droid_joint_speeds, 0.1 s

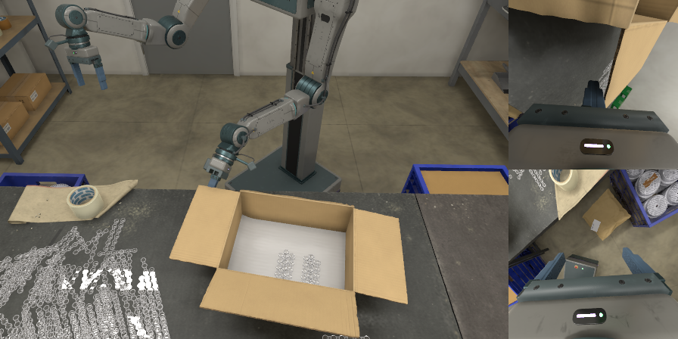R joints 43 6 74 19 -110 168, 722 -247 283, 12 22 -97, 28 -94 -18, 110. L joints 8 -1 87 -20 -44 128, 669 274 97, 77 22 -60, 49 41 77, 0. Torso joints 920. Camera 1031 886 924, -47 -52 -71, -73 68 -1

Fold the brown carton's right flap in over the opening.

[0.00, 0.00, 0.00, 0.00, 0.00, 0.00, 0.00, 0.01, -0.02, 0.43, 0.01, -0.45, -0.08, 1.00, 0.000]
